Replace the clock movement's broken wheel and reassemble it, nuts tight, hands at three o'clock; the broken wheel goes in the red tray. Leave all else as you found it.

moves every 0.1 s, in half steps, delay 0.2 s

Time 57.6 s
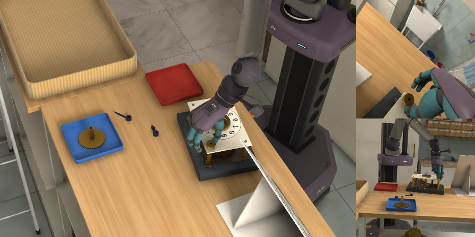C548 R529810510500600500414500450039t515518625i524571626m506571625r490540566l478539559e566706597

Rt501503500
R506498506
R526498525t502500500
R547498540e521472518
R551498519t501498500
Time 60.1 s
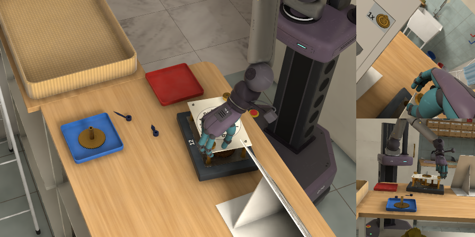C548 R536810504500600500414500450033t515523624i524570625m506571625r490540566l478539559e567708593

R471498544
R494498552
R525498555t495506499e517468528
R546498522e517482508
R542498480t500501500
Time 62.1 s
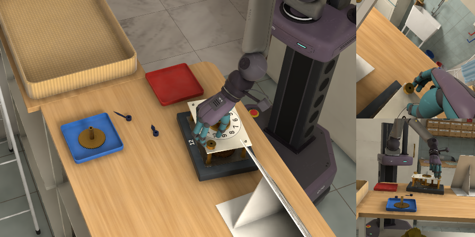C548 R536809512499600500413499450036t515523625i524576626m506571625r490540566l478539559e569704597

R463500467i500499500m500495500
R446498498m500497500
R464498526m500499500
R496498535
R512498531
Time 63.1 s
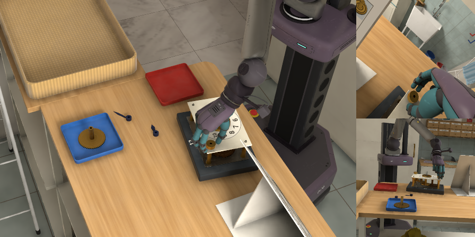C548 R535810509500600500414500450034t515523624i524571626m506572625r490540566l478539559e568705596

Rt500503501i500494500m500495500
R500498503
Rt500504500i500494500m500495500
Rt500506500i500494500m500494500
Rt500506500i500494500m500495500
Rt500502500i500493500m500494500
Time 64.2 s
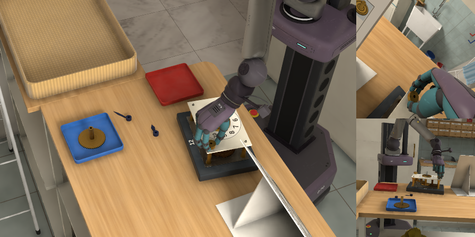C548 R535810509500600500414500450018t515529625i524561626m506563626r490540565l479539558e568705596

R500498503500462500500r500500497l501500498e472502529
R500498503500426500500r500500497l501500498
R499500504500404500500m500489496r500500497l500500498e408528577
R499500504499402499500
R500500503499406499500t501520493r500501497l500500498e370588591
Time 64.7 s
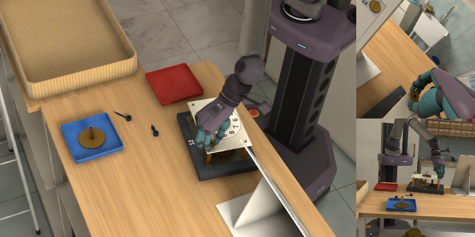C548 R535810509500600501430500429017t515530624i524561625m506563625r490540561l479540555e561706603

R499498501499410499500
R499498501497414500500
R497494503496438499500r500501499l500501499
R497490503
R499480501499488499500
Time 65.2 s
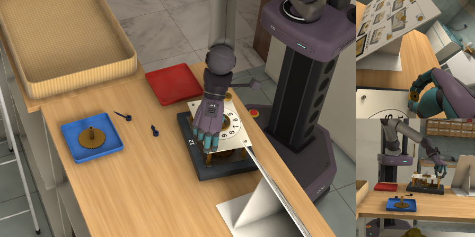C548 R535810509499600501491501400017t515529624i524561625m506563625r490541558l479540552e536728620

R497472503r500501499l500501499
R486470503500504500500
R468474505500510500500
R436498508500522500500r499501499e497504503
R407522510500534500500e494512497
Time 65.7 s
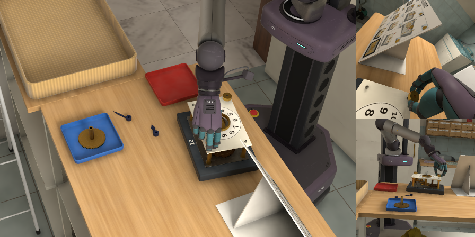C548 R533805509500600500499500400017t515529624i524561625m506563625r490542556l478541551e535728622

R387542513500542500500
R381552513500544500500
R381556513500546500500
R380558511499546501500i499492497
R379556513500546503500
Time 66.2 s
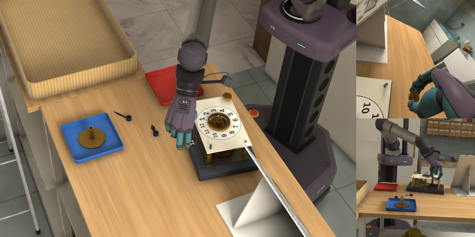C548 R512812511501600500472500404017t515530624i523559625m506563626r490543556l478541551e534732620

R380556511500546503500e495544459
R381556513499546501500
R384556513499544501500
R404552510499536501500
R431546508501526501500
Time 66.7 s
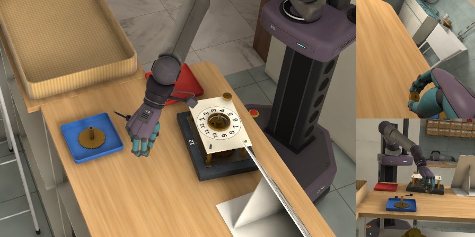C548 R483826513501600499438500421016t515530624i524559625m506563626r490543556l478541551e533741611

R463538503501514501500
R484530502
R497518500
hold
Ri499493498m499488495
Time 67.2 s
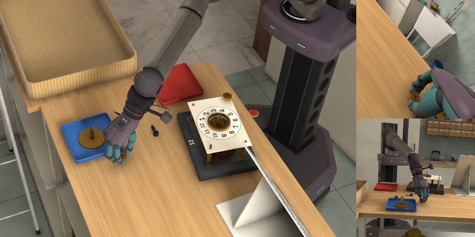C548 R473834514500600500430500429016t515530624i524559625m506563626r490543556l478541551e533749606

hold
hold
Rt501511497i499496499m500493497
Rt500501500i500499500m500499500
Rt500498500i500502500m500502500
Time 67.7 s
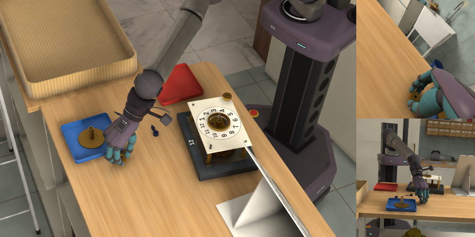C548 R473835514500600500430500429016t515530624i524559625m505563626r490543556l478541551e533749606

Rt500496500i500504500m500504500
Rt500493500i500511500m500508500r500499502l500500501
Rt500493500m501507500r500499504l500499504
Rt500497500i499506500m501504500l500499503
Ri499502500r500499506l501498505
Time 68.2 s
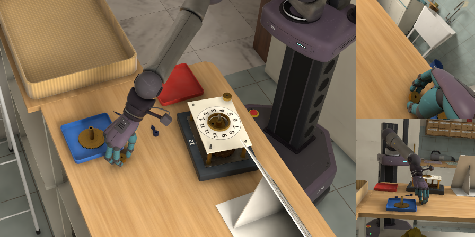C548 R473835514500600500430500429030t515523624i525567625m505570626r490542557l478541552e533749606

R503490503t500501500r500500504l501500503
R503476503m500499499r500501503l500501503
R510456507500502500500r500500502l500500502
R527440515500506500500
R553432529500510500500e520408525
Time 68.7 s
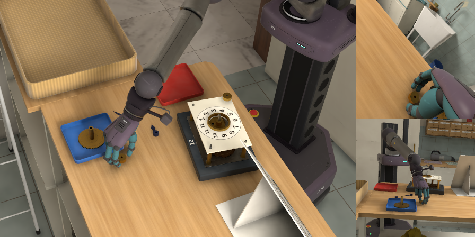C548 R473833514500600500430500429034t515522624i524571625m506571625r490542563l478541558e534747607

R580436544500516500500r500499501l501500501e537382528
R598442557500520500500e555370523
R607446562500522500500r500499501l501499501e572368515
R608446564500522500500r500500501e584376512
R611446564501524499500e588388513
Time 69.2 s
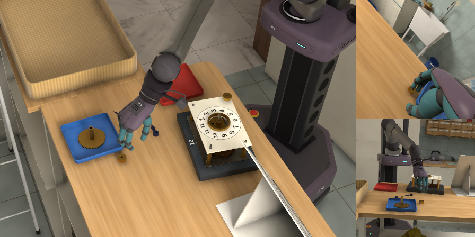C548 R488820522499600500423499437034t515522624i524571625m506571625r490540565l479540559e543721612

R611448564501524499500
R611450564501524499500
R612456562501522499500
R615466565501522499500e588432522
R617476566501522499500e585442524
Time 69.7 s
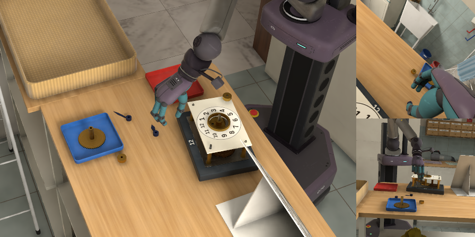C548 R511808536499600500413499451034t515522624i524571625m506571625r490540566l479539560e564698615

R618482568500522500500e581450526
R618484565500522500500
R618484565501522499500
R601498557501518499500
R570524540501512499500
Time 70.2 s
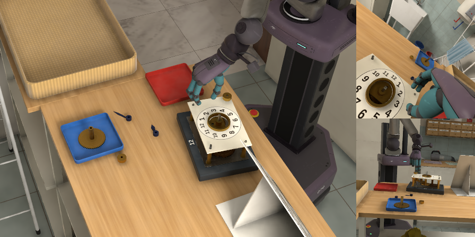C548 R537803550499600499406499467034t515522624i524571625m506571625r490540566l479539560e583687621

R538542521
R516546507
R506532503
R501518504
hold
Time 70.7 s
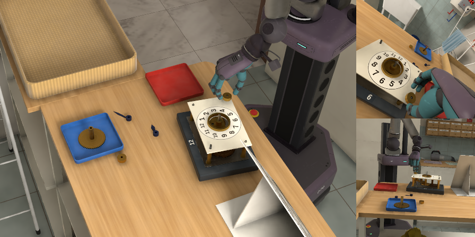C548 R549809557499600500404499474034t515522624i524571625m506571625r490540566l479539560e584687618

hold
hold
R510498530
R519498549
R517498528
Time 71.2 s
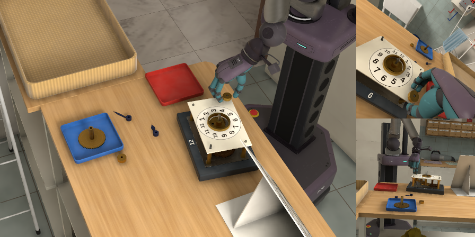C548 R549811558500600500404500474034t515522624i524571625m506571625r490540566l479539560e584687618

R514500483
R518500447i499494499
R520500436i500493499
R491498452i500493499
R457498475i500498500e469514492
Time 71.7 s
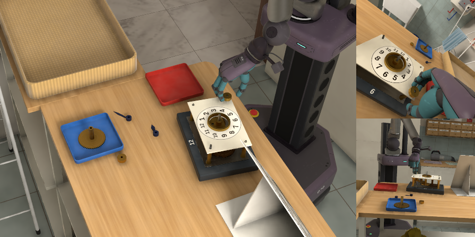C548 R552810555499600500403499474037t515522624i523572625m506576626r490540566l479539560e585687617

R451498511i500501500m500496500
R469498534m500499500
R484498545
R484498548m500501500
R509500551t495503499
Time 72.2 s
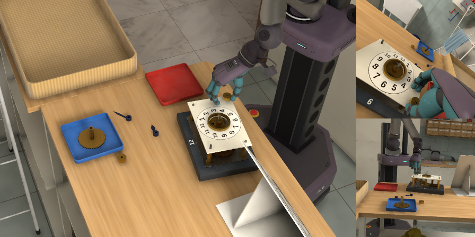C548 R546810555500600500404500473036t519519625i524571625m506571625r490540566l479539560e582688618

R540498545t495506499
R548498511
R534498471t500501500
R523500442
R523500433i501496500
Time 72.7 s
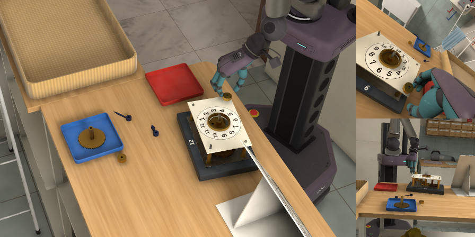C548 R551810561499600500403499474035t514523624i523575626m506571625r490540566l479539560e586686620

R491500452t501499500i501494500
R456500477i500498500m501494499
R448498511i499500500m500496499
R469498534i500501500m500499500
R484498545i500501500
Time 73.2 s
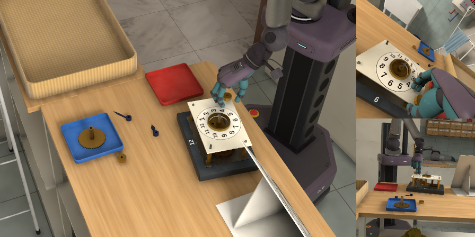C548 R546811553500600500404500474034t516521624i523571625m506571625r490540566l479539560e582689615

R485498550t497502500
R509498551t495504500
R540498545t495506500
R550498509e514494505
R535498470t501500500
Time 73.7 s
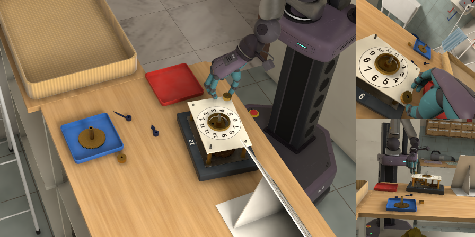C548 R549810562500600500404500474033t514523625i524571625m506571625r490540566l479539560e586686620

R522500443
R522500435i501495499
R491500452i500494499
R456500477i500498500
R451498511m500496499
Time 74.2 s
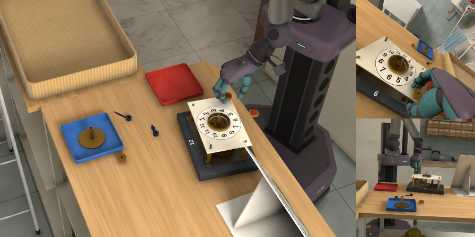C548 R552810553500600500404500474035t515522625i524571625m506574626r490540566l479539560e583688616

R469498534i500501500m500499500
R482498547
R484498548m500501500
R509500551t495503499
R540498545t494506499
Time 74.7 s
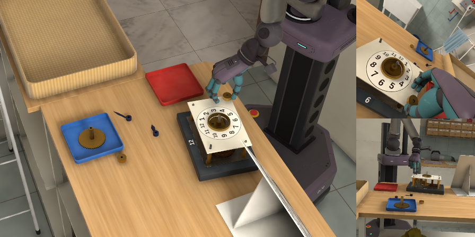C548 R545810558500600500404500473039t519517625i524571625m506571625r490540566l479539560e583687619

R548498511t497504499
R534498471t500501500
R523500442
R523500433i501495500e476518465
R491500452t501499500e471518478
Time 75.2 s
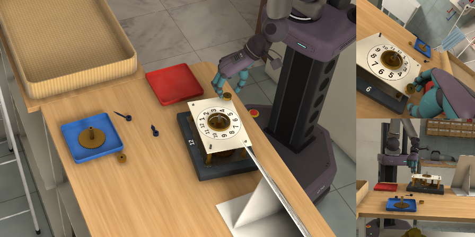C548 R551810558499600500403499474036t514523624i523576626m506572625r490540566l479539560e585686618

R456500477i500498500m500494499
R448498511m500496499
R469498534i500501500m500499500
R482498547
R479498547t498502500
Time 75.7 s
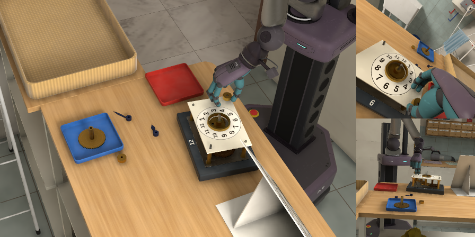C548 R546810554500600500404500473035t517521624i524571625m506571625r490540566l479539560e581688617

R479498536t495504500
R485498519t495507499
Rt497508499
Rt499505499
Rt500503500
